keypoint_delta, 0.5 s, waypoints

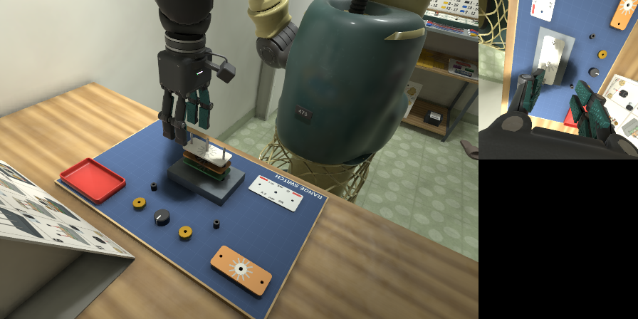R -71 324 465, -1 100 0, -52 -1 -85, 58. Camera 1291, 6 65 76, 100 -10 0

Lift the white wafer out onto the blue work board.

R539508511500500500500501500
